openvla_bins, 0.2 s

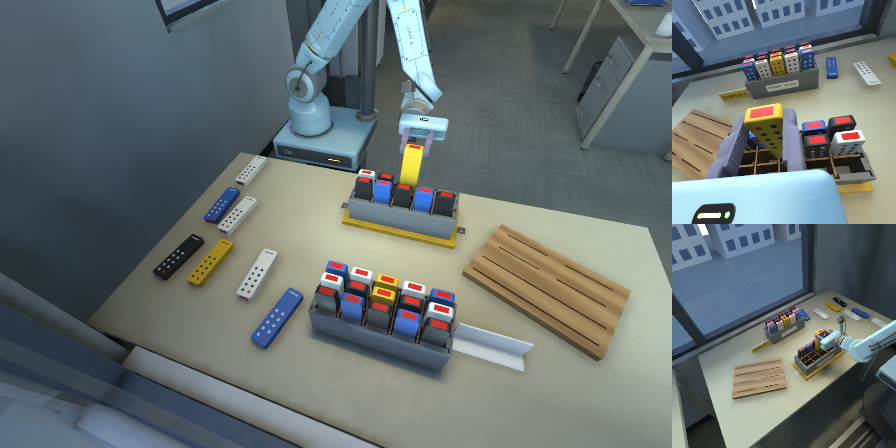R 155 -170 675, -31 84 -44, -95 -22 24, 39. Base. Camera 624, -5 -66 -75

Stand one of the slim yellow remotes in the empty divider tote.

128 128 128 129 128 129 0 128 128 128
